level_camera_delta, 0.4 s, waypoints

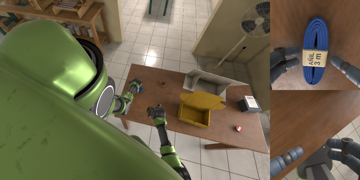R 170 929 261, 33 94 -1, 69 -25 -68, 40, tips 0 -29 129, 12 27 130, -12 28 130. L 21 1017 574, 0 100 0, 11 0 99, 55, tips 0 37 136, 12 -35 137, -12 -35 137. Base. Camera 1810, 0 88 48, 100 0 0

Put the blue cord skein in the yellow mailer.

R501500499500500500501t500500499i500500500m500501500 L500506500500500500479t500495497i500504498m500503498 B500500500
